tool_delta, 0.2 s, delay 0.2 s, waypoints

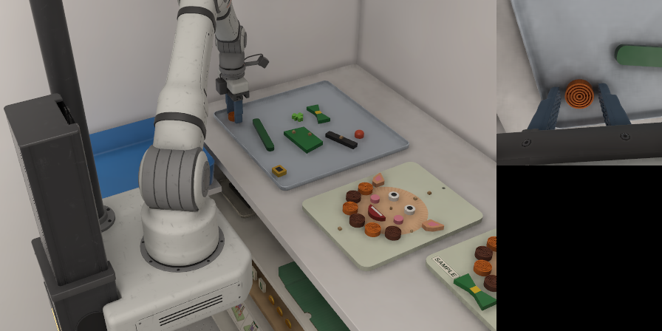R -66 949 1573, 0 100 0, 40 0 -91, 45. Base. Camera 1808, -2 58 81, 100 3 0

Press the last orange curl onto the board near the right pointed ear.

R500500499500501500455 B500500500
